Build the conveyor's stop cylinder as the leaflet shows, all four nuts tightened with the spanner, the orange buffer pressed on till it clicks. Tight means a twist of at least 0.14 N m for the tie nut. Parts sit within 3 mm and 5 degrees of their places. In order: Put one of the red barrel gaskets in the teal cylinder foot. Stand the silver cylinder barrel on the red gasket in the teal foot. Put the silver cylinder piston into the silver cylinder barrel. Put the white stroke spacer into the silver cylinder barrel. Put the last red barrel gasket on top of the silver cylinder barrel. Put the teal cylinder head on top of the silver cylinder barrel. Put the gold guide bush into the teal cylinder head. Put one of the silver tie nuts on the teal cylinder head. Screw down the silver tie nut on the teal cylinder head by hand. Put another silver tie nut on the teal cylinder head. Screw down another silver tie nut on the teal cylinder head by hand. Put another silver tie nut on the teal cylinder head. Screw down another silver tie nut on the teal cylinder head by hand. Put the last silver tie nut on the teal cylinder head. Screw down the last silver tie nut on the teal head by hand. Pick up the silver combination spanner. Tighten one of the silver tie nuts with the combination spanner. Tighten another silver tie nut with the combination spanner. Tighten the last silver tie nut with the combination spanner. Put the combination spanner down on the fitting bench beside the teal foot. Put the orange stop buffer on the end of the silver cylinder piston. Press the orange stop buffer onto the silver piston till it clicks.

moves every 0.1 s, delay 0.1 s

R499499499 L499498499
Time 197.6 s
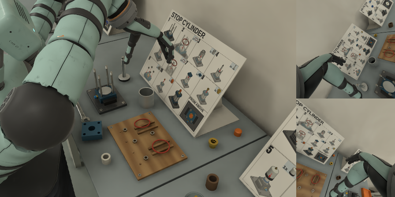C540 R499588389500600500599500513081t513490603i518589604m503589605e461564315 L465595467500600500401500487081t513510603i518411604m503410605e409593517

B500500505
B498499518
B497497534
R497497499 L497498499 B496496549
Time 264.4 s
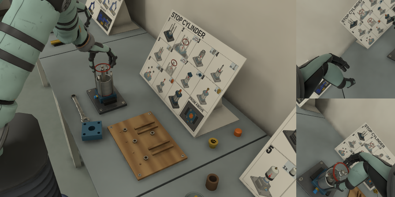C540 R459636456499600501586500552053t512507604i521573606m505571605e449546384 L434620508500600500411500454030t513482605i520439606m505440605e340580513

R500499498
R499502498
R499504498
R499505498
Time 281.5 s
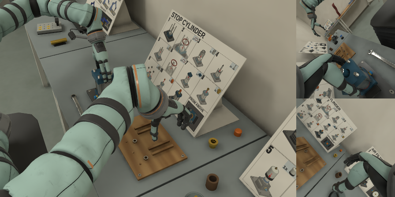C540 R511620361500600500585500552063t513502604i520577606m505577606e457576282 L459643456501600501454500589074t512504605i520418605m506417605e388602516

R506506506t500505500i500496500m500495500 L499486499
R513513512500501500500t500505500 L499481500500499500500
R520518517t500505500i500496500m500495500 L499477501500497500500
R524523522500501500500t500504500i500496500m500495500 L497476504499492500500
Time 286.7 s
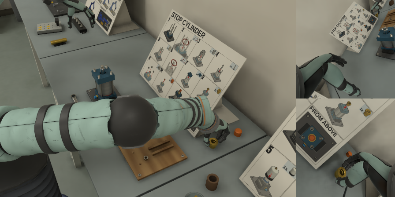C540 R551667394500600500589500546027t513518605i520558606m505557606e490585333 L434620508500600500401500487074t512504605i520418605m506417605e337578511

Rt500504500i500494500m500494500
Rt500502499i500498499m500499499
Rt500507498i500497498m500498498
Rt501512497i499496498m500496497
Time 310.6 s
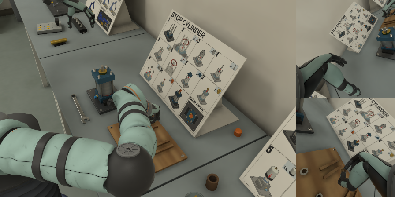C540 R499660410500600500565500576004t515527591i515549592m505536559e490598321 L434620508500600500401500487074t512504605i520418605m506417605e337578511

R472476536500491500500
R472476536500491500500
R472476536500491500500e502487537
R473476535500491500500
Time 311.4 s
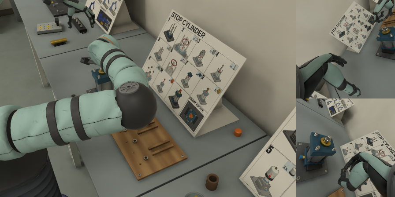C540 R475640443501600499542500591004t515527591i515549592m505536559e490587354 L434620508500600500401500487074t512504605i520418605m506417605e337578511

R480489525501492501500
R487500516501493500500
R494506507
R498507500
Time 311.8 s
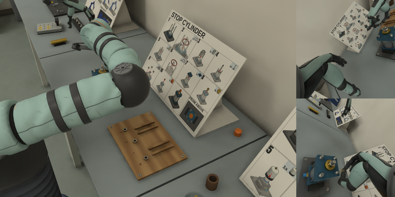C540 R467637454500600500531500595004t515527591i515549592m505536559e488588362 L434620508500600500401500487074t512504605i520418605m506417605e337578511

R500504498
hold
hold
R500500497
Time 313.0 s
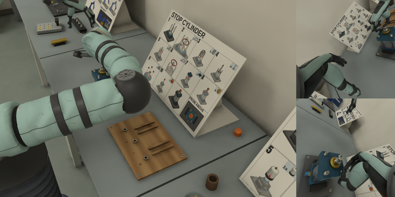C540 R467643453500600500530500595004t515526590i515550592m505536559e489592362 L434620508500600500401500487074t512504605i520418605m506417605e337578511

hold
Rt499501499
Rt500501500i500499500
Rt500499500i500501500
hold
Rt500497500i500502500
Ri500502500
hold
Rt500501500i499502500m500500501
Rt500501500m500500502
Ri500501500m500500503
Rm500500502
R496499499m500500502
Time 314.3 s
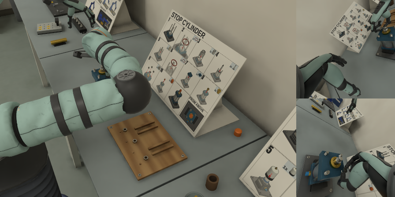C540 R467643453500600500530500595007t515525590i515554592m505536561e489592362 L434620508500600500401500487074t512504605i520418605m506417605e337578511

R492499500
R492499501
R494499500
R495498496
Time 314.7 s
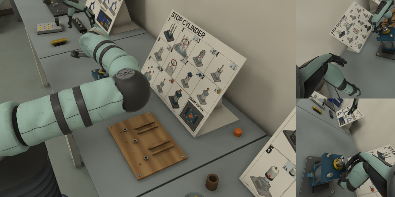C540 R465643454500600500530500595007t515525590i515554592m505536562e488591363 L434620508500600500401500487074t512504605i520418605m506417605e337578511

R498498493
R505499490
R512499490
R516498496
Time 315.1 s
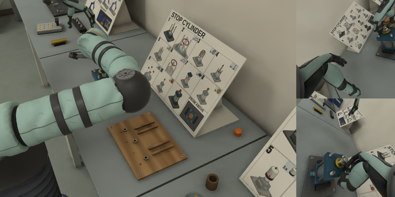C540 R465643451500600500530500595008t515525590i515556593m505536562e489591360 L434620508500600500401500487074t512504605i520418605m506417605e337578511

R517499502i500496498
R507499507i500496498
R495499511i500499499
R486498509
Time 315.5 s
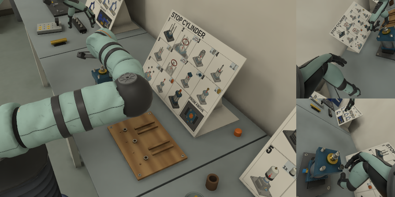C540 R470643453500600500530500595007t515525590i515553591m505536562e489592362 L434620508500600500401500487074t512504605i520418605m506417605e337578511

R482498503
R484498495i500500501
R493498489t503503499
R504499487t501501500
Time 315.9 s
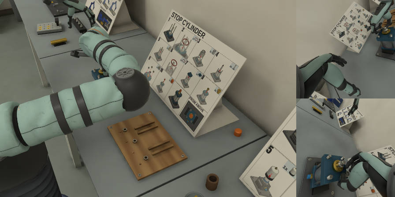C540 R464643454500600500530500595008t514525591i515553592m505536562e488591363 L434620508500600500401500487074t512504605i520418605m506417605e337578511

R512499489
R516498495
R515499501i500496498
R505499508
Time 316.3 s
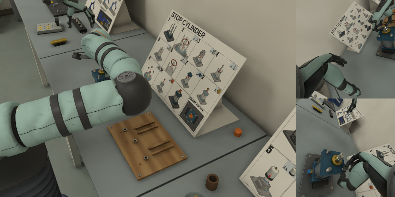C540 R470643452500600500530500595007t515525591i515554592m505536562e489592359 L434620508500600500401500487074t512504605i520418605m506417605e337578511

R495498512
R487498509
R483498502
R484498495
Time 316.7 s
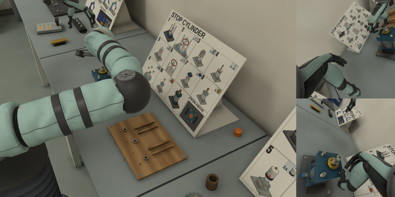C540 R467643455500600500530500595010t512522592i515553591m505536562e488592364 L434620508500600500401500487074t512504605i520418605m506417605e337578511

R492499489t502504498
R504499486t501501499
R513498488t500501500
R516498496t500499500
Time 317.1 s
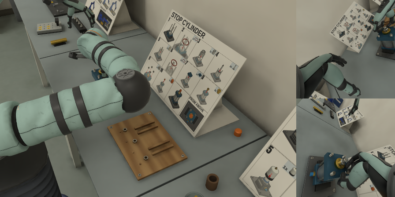C540 R466643451500600500530500595008t515526590i515557592m505536562e489592360 L433620508500600499401500487074t512504605i520418605m506417605e337578511

R516499502
R506499507
R495499511
R486498509
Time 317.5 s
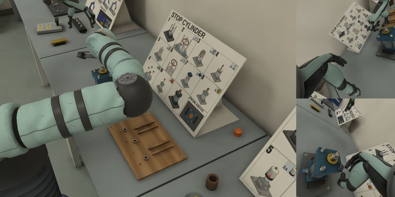C540 R470643453500600500530500595007t515525590i515553591m505536562e489592362 L434620508500600500401500487074t512504605i520418605m506417605e337578511

R482498502t500501500
R484498496
R492498490
R504499487
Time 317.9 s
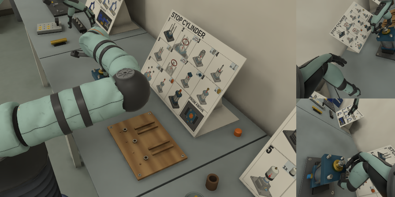C540 R464643454500600500530500595007t514525590i515553591m505536562e488591363 L434620508500600500401500487074t512504605i520418605m506417605e337578511

R513499488
R516498495
R515499502
R505499508
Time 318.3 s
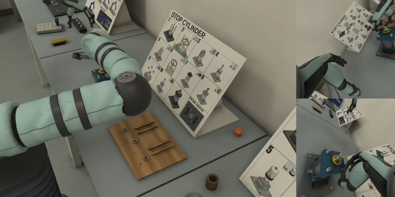C540 R470643452500600500530500595007t515525590i515554591m505536562e489592360 L434620508500600500401500487074t512504605i520418605m506417605e337578511

R495498511
R487498508
R483498502e496495510
R484498495
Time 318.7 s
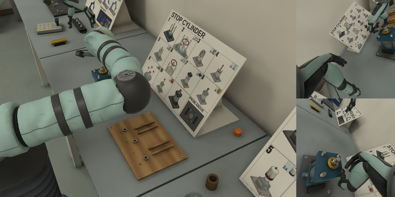C540 R466643455500600500530500595009t513523591i515553591m505536562e488591364 L434620508500600500401500487074t512504605i520418605m506417605e337578511

R492499490t503503499
R504499487t501501500
R512498488
R516498495
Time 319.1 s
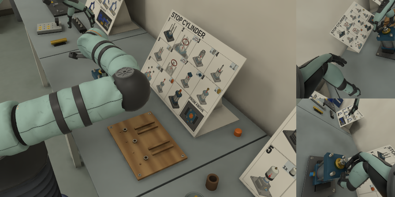C540 R465643452500600500530500595007t515526590i515555592m505536562e489591360 L434620508500600499401500487074t512504605i520418605m506417605e337578511

R516499502
R506499508
R495498511
R486498508
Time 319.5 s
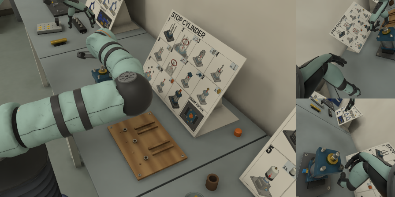C540 R470643454500600500530500595007t515526591i515553591m505536562e488591362 L434620508500600500401500487074t512504605i520418605m506417605e337578511

R482498502
R485499495
R493499490
R504499487
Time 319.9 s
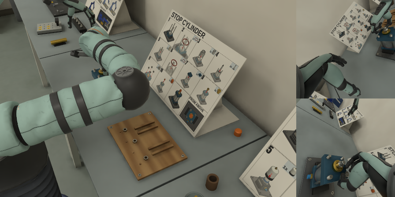C540 R464643454500600500530500595007t515525591i515553591m505536562e488591363 L434620508500600500401500487074t512504605i520418605m506417605e337578511

R512499488
R517499495
R517499501
R507498507
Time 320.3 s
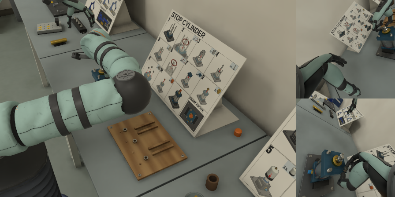C540 R470643452500600500530500595007t515525591i515554591m505536562e489592359 L434620508500600500401500487074t512504605i520418605m506417605e337578511

R495498512i500499500
R486498509
R482498503
R486499501
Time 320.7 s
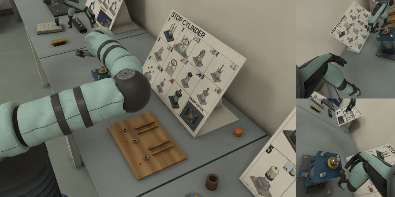C540 R467643455500600500530500595009t511523592i515553591m505536562e488591364 L434620508500600500401500487074t512504605i520418605m506417605e337578511

R495499501t503503498
Rt501501499
hold
hold
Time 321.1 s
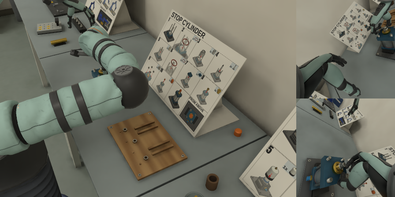C540 R465643456500600500530500595007t515526590i515553591m505536562e488591365 L434620508500600499401500487074t512504605i520418605m506417605e337578511

hold
hold
R499498498
hold
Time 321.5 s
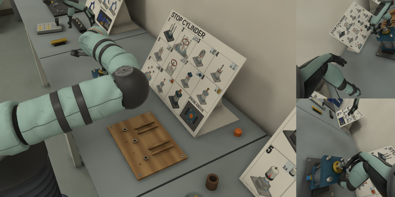C540 R465643455500600500530500595007t515526590i515553591m505536562e488591365 L434620508500600500401500487074t512504605i520418605m506417605e337578511

hold
R498499492
R497499487
R504498486
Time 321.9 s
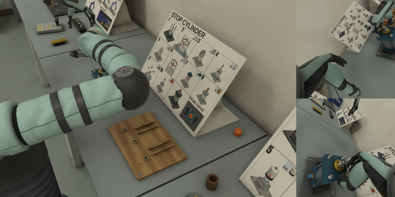C540 R464643452500600500530500595007t515526590i515554592m505536562e488591362 L434620508500600500401500487074t512504605i520418605m506417605e337578511

R512498489
R518499495
R517500501
R506499507i500496498
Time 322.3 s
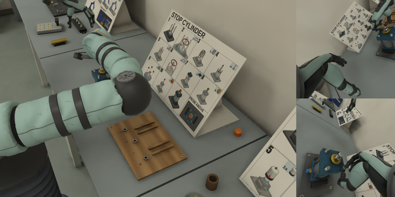C540 R470643451500600500530500595007t515526590i515554592m505536562e489592359 L434620508500600500401500487074t512504605i520418605m506417605e337578511

R495498512i500499500
R486498509
R482498502
R484499495
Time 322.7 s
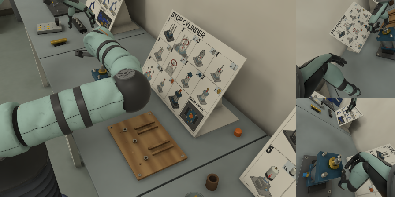C540 R466643454500600500530500595008t513524591i515553592m505536562e488591364 L434620508500600500401500487074t512504605i520418605m506417605e337578511

R493499490
R504498487
R512498488
R518499495
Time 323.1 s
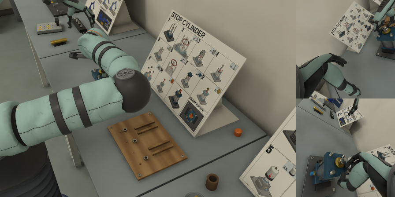C540 R467643451500600500530500595009t515525590i515557593m505536562e489591360 L433620508501600499401501487074t512504605i520418605m506417605e337578511

R518500500
R507499507i500496498
R495498512i500499499
R486498509
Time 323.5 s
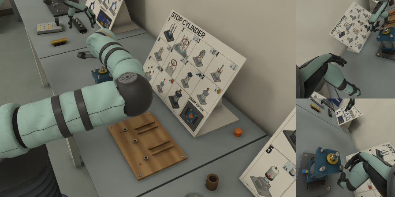C540 R470643454500600500530500595007t514525590i515553591m505536562e489592362 L434620508500600500401500487074t512504605i520418605m506417605e337578511

R482498502i500501500
R484499495
R492499490
R504499487
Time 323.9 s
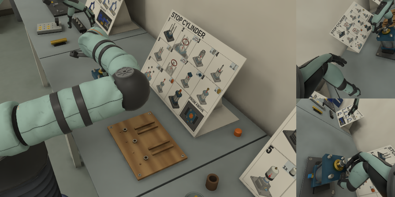C540 R464643453500600500530500595007t515525590i515554591m505536562e488591363 L434620508500600499401500487074t512504605i520418605m506417605e337578511

R513498488
R517498494
R517499501i500495499
R507499508i500496499
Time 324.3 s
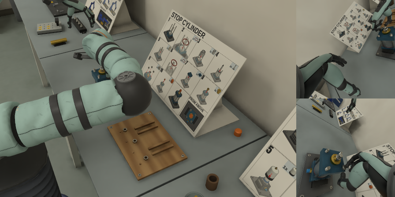C540 R471643452500600500530500595007t515525590i515554592m505536562e489592359 L434620508500600500401500487074t512504605i520418605m506417605e337578511

R495498512
R486498509i499500500
R482498502t500501500i500501500
R484499495
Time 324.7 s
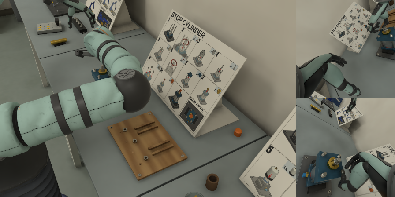C540 R465643454500600500530500595008t514524591i515554591m505536562e488591364 L434620508500600500401500487074t512504605i520418605m506417605e337578511

R492499489t503503499
R504499487t501501500
R513499488
R517499495i500498500
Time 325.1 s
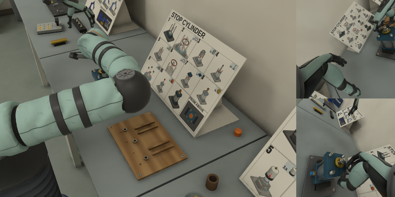C540 R467643451500600500530500595009t515526590i515558592m505536562e489591360 L433620508501600499401500487074t512504605i520418605m506417605e337578511

R516499501
R506498507i500496499
R495498512i500499500
R486498509
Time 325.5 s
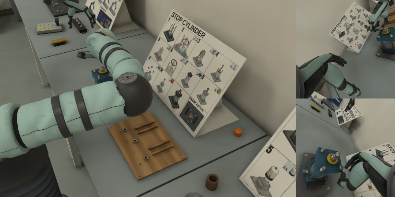C540 R470643454500600500530500595007t514525591i515553591m505536562e489592362 L434620508500600500401500487074t512504605i520418605m506417605e337578511

R482498502
R484499495
R493499489
R504499487
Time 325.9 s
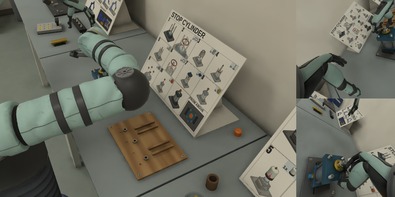C540 R464643453500600500530500595007t515525591i515553592m505536562e488591363 L434620508500600499401500487074t512504605i520418605m506417605e337578511

R512499488
R518499495
R520499500
R508499506i500496498
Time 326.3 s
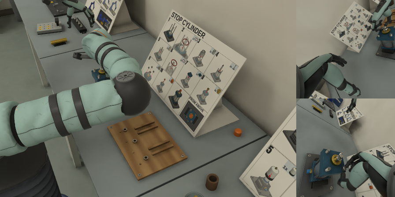C540 R470643451500600500530500595007t515526591i515554592m505536562e489592359 L434620508500600500401500487074t512504605i520418605m506417605e337578511

R495498511i500499499
R485498509
R482498503e496495510
R484498495
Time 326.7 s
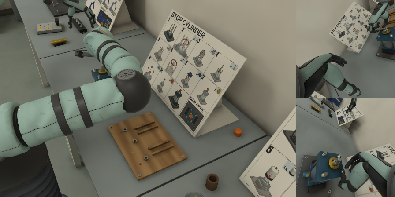C540 R465643454500600500530500595008t514524591i515553591m505536562e488591364 L434620508500600500401500487074t512504605i520418605m506417605e337578511

R493499489
R505499487
R513499488
R517499495
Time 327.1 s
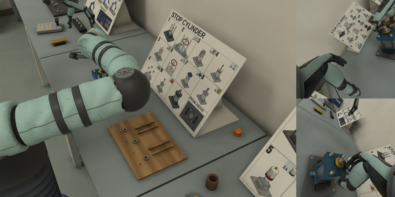C540 R466643451500600500530500595009t515526591i515558593m505536562e489590360 L433620508501600499401500487074t512504605i520418605m506417605e337578511

R517499501
R507498507i500496499
R495498511i500499500
R486498509
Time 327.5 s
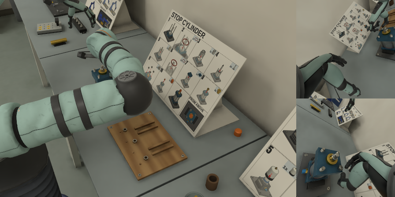C540 R470643454500600500530500595007t514525591i515553591m505536562e488591362 L434620508500600500401500487074t512504605i520418605m506417605e337578511

R482499503
R486499501
hold
hold
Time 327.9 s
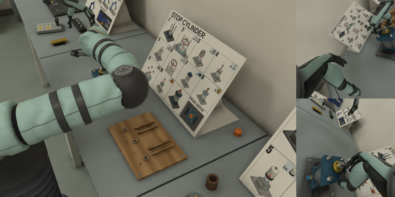C540 R465643456500600500530500595007t515525591i515553591m505536562e487590365 L434620508500600499401500487074t512504605i520418605m506417605e337578511

hold
R500493498t499497500i499504500
R500487497500501500500t499496500
R502481490500505500500
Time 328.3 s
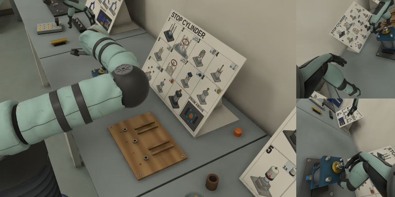C540 R465639455500600500532500595011t514523591i514556591m505536562e487589364 L434620508500600500401500487074t512504605i520418605m506417605e337578511

R506479482500509500500t500498500
R511492470500511500500
R516508460500511500500
R518515457500510500500
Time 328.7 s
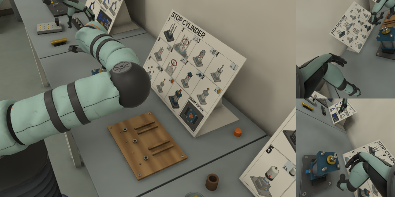C540 R470638443500600501545499589012t514522591i514557591m505536562e489584353 L434620508500600500401500487074t512504605i520418605m506417605e337578511

R517517456499510500500
R517519457499510500500
R516520458499510500500
R516521459499510500500
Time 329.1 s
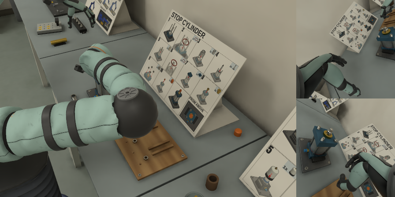C540 R478646424500600500558500581012t514522591i514557591m505536562e491588336 L434620508500600500401500487074t512504605i520418605m506417605e337578511

R516523459499510500500
R516524460500511500500
R515525462500510500500
R513524466499509500500
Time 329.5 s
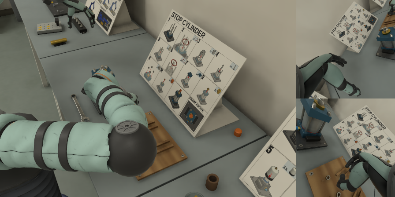C540 R485657407500600501570500571012t514522591i514557591m505536562e489594320 L434620508500600500401500487074t512504605i520418605m506417605e337578511

R511522471499508500500
R508516479500506499500
R504509487500504499500
R501503494
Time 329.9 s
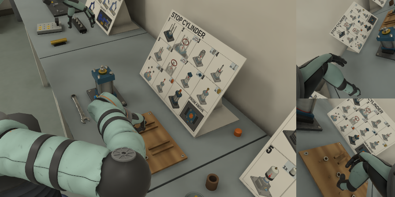C540 R489665397500600500577500564012t514522591i514557591m505536562e487598313 L434620508500600500401500487074t512504605i520418605m506417605e337578511

R500500498
Re501495501
hold
hold
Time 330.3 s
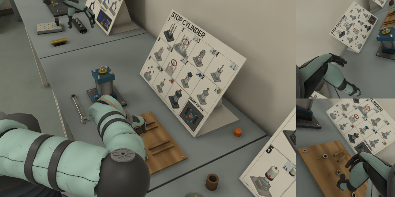C540 R489665397500600500577500564012t514522591i514557591m505536562e487597313 L434620508500600500401500487074t512504605i520418605m506417605e337578511

hold
hold
R499499500
R499499501
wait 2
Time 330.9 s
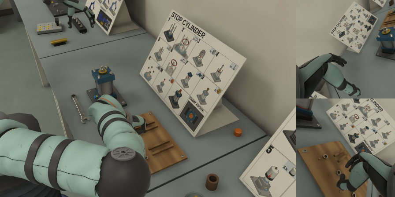C540 R489665398500600500577500564012t514522591i514557591m505536562e487597314 L434620508500600500401500487074t512504605i520418605m506417605e337578511

hold
R499502499
R499507499
R499510499
